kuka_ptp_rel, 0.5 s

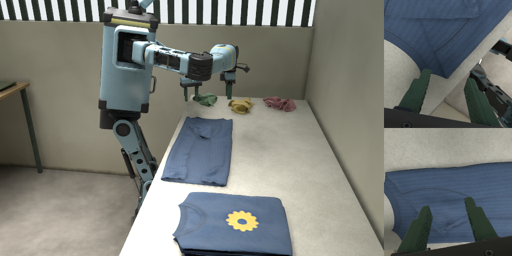R joints 91 47 -85 105 -97 91 -114, 450 -235 1014, 2 -2 -100, -14 -99 2, 46. L joints 61 4 -74 109 54 -110 10, 293 -50 940, 2 -3 -100, -99 -14 -1, 47. Torso joints 512. Base. Camera 10 -1741 1540, 15 90 -41, 99 -17 0

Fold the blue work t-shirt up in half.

R: PTP_REL {A1 0.01, A2 -4.25, A3 -0.72, A4 -2.30, A5 -1.58, A6 1.55, A7 14.03}
L: PTP_REL {A1 3.09, A2 6.25, A3 -2.23, A4 2.96, A5 4.19, A6 7.65, A7 -5.40}
